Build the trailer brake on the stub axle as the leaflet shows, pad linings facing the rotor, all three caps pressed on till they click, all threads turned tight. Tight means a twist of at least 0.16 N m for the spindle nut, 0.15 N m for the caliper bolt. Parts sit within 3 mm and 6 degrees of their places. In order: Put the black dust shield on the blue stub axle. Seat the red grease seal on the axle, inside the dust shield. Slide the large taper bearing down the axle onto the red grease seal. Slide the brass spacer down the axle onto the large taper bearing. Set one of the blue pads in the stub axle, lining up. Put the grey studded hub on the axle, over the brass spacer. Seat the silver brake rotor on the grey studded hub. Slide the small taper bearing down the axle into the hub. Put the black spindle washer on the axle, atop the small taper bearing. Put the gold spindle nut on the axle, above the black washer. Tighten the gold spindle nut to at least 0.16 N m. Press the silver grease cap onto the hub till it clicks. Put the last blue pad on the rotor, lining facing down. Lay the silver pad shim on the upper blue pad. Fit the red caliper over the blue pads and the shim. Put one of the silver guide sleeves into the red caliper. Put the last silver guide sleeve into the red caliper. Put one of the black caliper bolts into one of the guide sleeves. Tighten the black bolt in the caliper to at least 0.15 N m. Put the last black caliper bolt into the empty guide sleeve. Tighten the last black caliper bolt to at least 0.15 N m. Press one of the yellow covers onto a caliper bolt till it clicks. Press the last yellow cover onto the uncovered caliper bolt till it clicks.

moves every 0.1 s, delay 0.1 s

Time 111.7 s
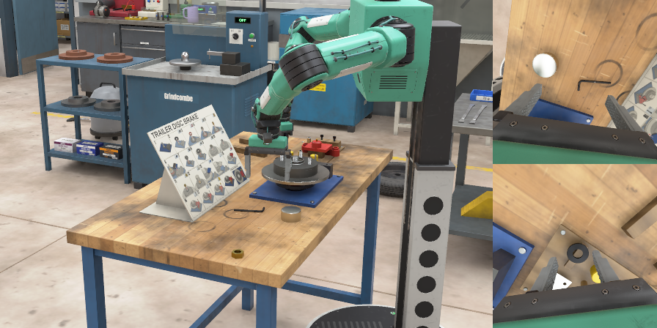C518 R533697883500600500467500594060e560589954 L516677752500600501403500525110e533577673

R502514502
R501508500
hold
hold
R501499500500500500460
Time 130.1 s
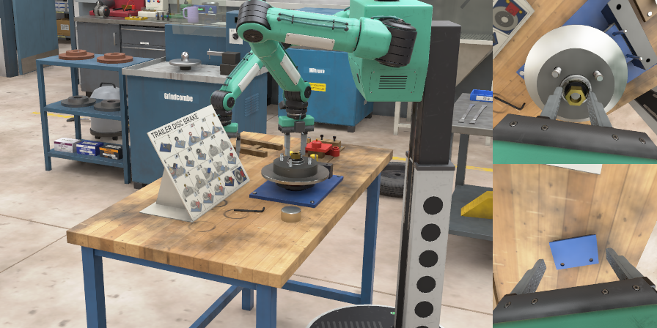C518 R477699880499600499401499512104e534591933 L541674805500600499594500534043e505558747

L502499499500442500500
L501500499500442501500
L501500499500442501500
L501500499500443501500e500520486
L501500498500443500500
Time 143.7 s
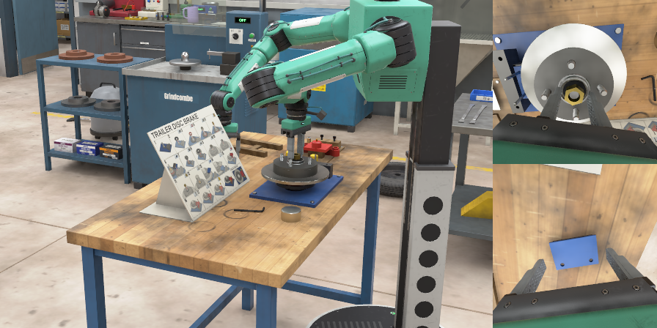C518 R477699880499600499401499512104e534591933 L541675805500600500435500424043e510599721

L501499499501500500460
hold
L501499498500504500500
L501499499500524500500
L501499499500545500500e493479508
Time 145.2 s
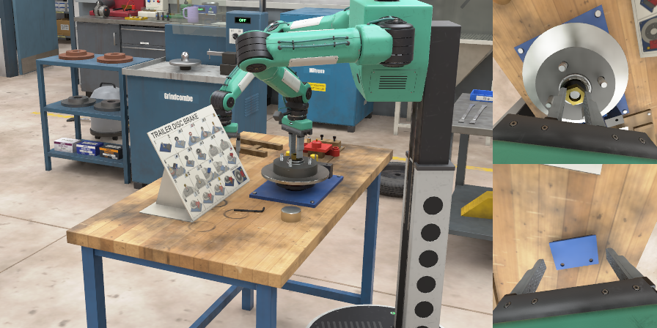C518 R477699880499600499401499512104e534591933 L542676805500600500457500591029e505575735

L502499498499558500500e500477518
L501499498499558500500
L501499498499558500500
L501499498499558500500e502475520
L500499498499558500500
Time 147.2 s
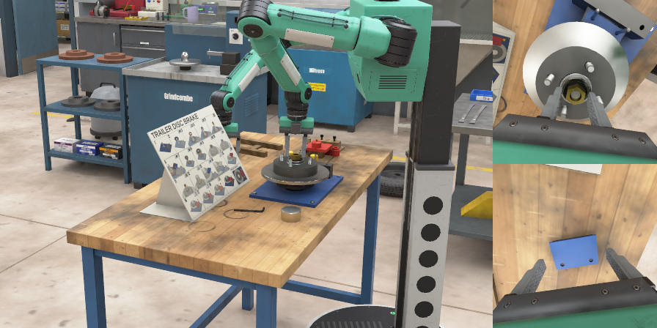C518 R477699880499600499401499512104e534591933 L542675805500600499599500487043e506555751

L501498498501444500500
L501498498501442500500
L501499499500443500500
L501499500500443500500
L502500500500442501500
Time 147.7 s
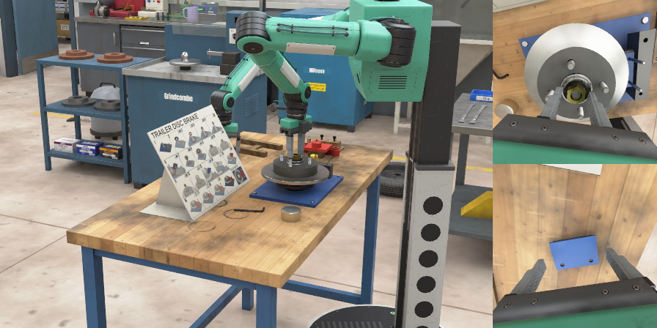C518 R477699880499600499401499512104e534591933 L541675805501600499565500576043e505564741

L502500499500442501500
L502500499500442500500
L501499499500442500500e502521485
L501499499500442501500
L501499500500442501500
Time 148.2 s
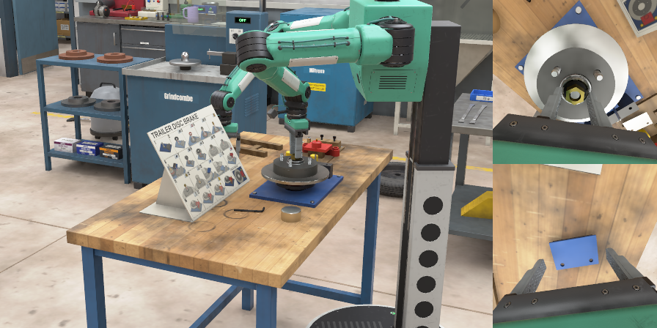C518 R477699880499600499401499512104e534591933 L541675805501600500466501594043e505576733

L502500499500442500500
L501500499500442500500
L501500499500443501500
L501500499500442501500e506522488
L501500500500442501500
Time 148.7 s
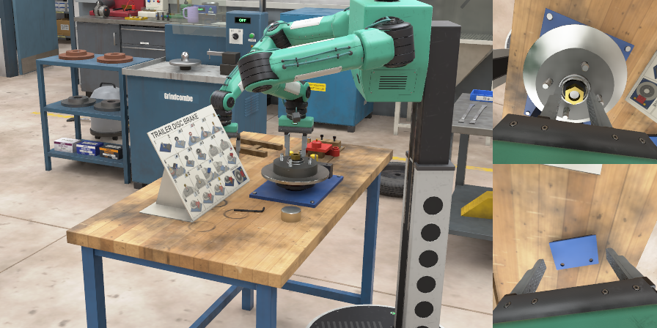C518 R477699880499600499401499512104e534591933 L541675805500600500402500518043e507589726

L501501500500442500500
L501502499500443500500
L501501498500447501500
L501500499500466501500e505512495
hold
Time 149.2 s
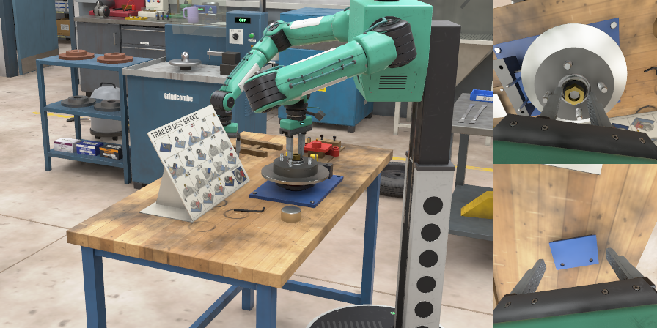C518 R477699880499600499401499512104e534591933 L541675805500600500432500427043e512602720

L501500500500498500500
L502500499500500500460
L502500499500500500460
L501499499500500500465
hold
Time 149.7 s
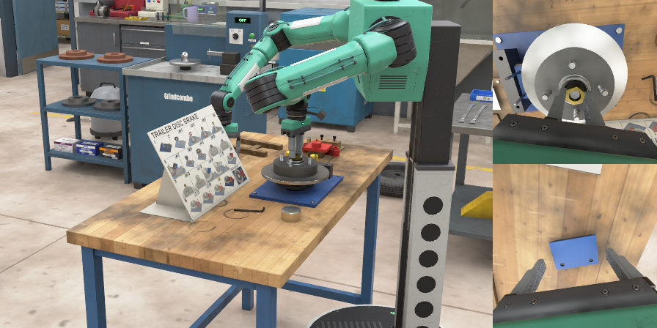C518 R477699880499600499401499512104e534591933 L541676806500600500436500424029e512603720

L501499499500504500500
L501499499500524500500
L501499499500545500500
L502499499500556500500e490473509
L502499500500557500500
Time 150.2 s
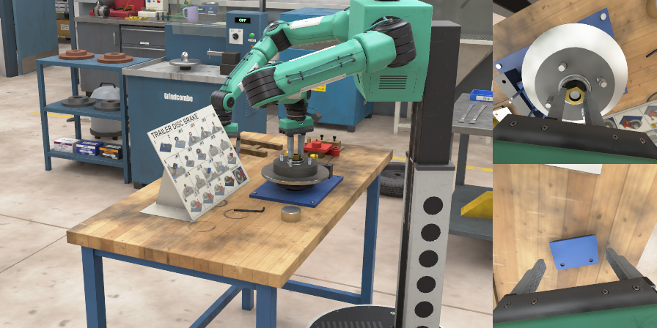C518 R477699880499600499401499512104e534591933 L542676806500600500409500458029e510600722

L502499499500557499500
L502499499500558499500e493475511
L502499499500558499500
L502499499500558499500
L502499499500558499500e496476514
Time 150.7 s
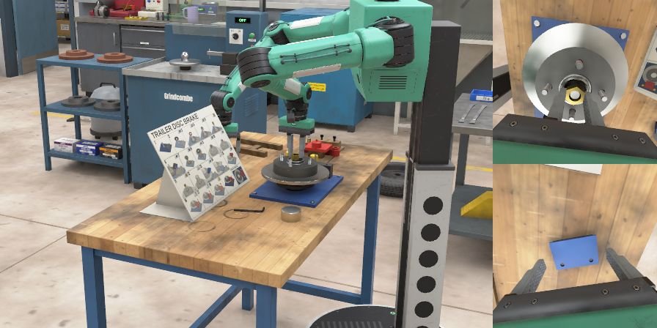C518 R477699880499600499401499512104e534591933 L542676806500600500418500557029e506586728

L502499499500558499500
L501499499499557499500
L501499499499557499500e497475515
L501499499499558500500
L501499499499557500500
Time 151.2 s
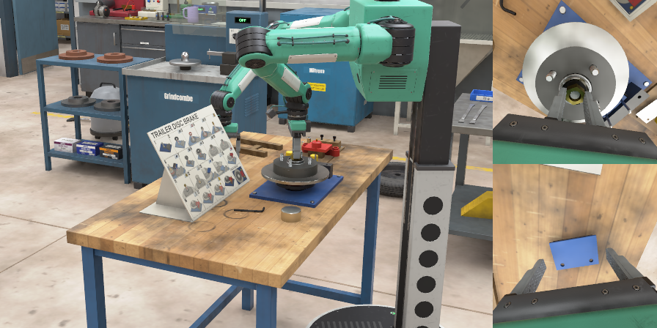C518 R477699880499600499401499512104e534591933 L542676805500600500508500600029e505574736

L501499499499558500500e500475519
L500499499499558500500
L500499499499558500500
L500499499499558500500
L500499500499558500500e504475523
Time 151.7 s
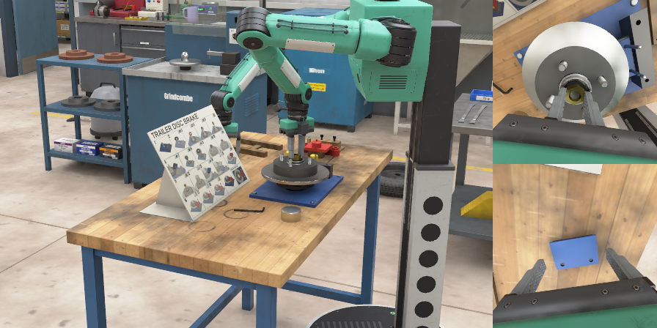C518 R478699880499600499401499512104e534591933 L542676805500600500590500543029e505562745

L499499500500554500500
L500499500500535500500
hold
L500499500
hold
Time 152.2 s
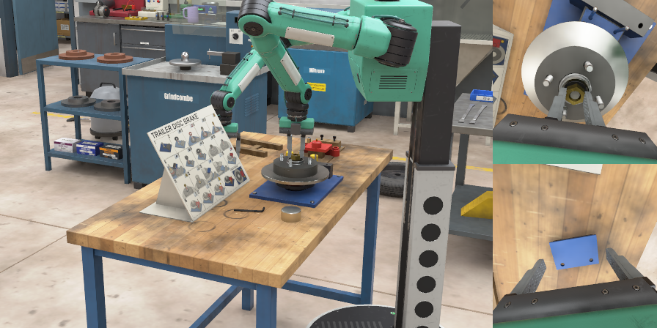C518 R478699880499600499401499512104e534591933 L542676805500600500598500482029e507554753

L500499500500500501514
hold
hold
L501499499500499500500
L501499499500495500500
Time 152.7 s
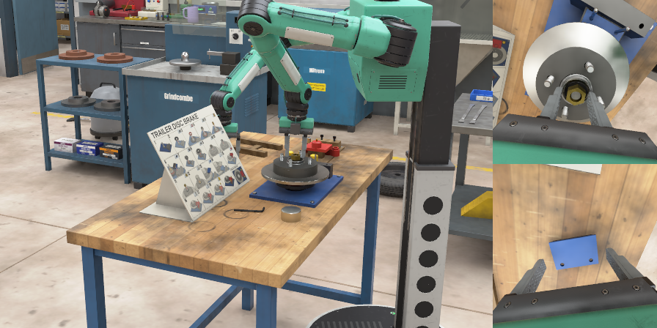C518 R477699880499600499401499512104e534591933 L541676805499600500598501481043e507554753

L502499499500476500500
L502498499500456500500
L501498498500445500500
L501498498501442500500
L501499499501442501500
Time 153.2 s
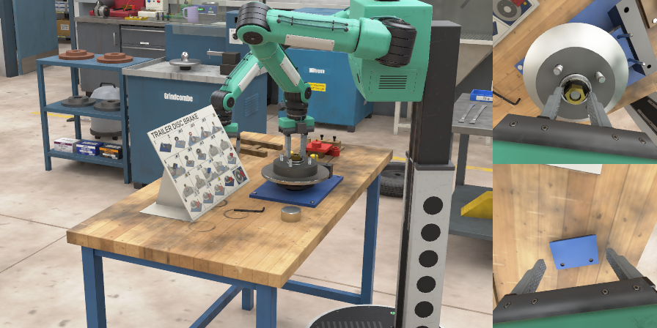C518 R477699880499600499401499512104e534591933 L542675805500600499590500544043e505559747

L501499499500443501500
L501499499500442500500
L501499499500442500500
L501500499500442500500
L501500499500442501500
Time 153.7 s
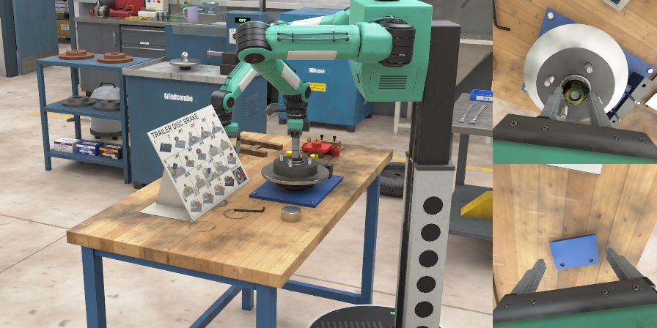C518 R477699880499600499401499512104e534591933 L541675805501600500507500600043e504571737

L501500499500442501500e502521485
L502500499500443500500
L502500499500442500500
L501499499500442501500
L501499499500442501500
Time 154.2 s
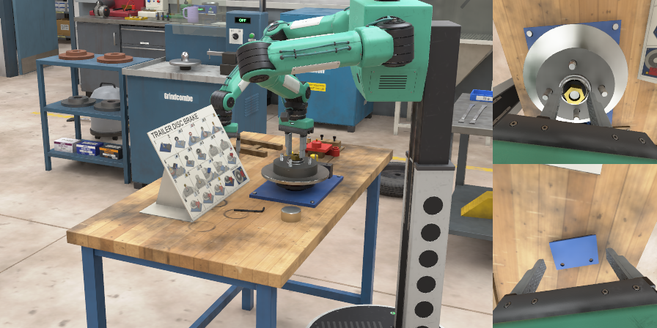C518 R477699880499600499401499512104e534591933 L541675805501600500417501556043e506583729

L501500499500442500500e506522488
L501501499500442500500
L501501499500443501500
L502501499500443501500
L502501499500447500500
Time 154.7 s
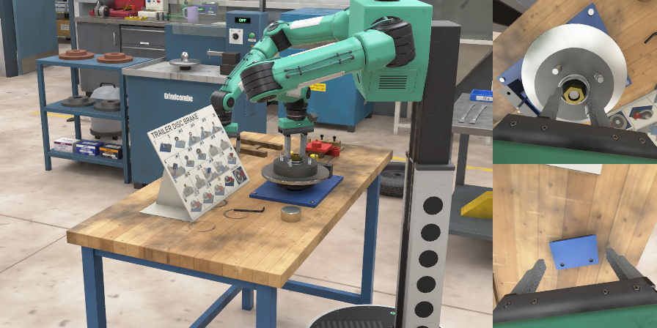C518 R477699880499600499401499512104e534591933 L541675805500600500410500456043e509596723

L501501499500465500500
hold
hold
L501499500500500500460
L501499499500500500460
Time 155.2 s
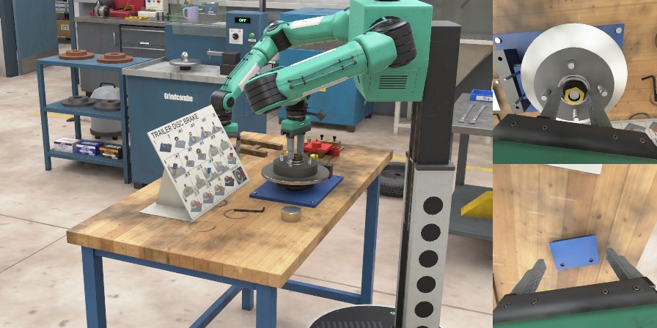C518 R477699880499600499401499512104e534591933 L541676805500600500435500424043e512603720

L501499499500500500467e499497501
Le499497500
L501500498500504500500
L501500499500524500500
L502500499500545500500e491477508
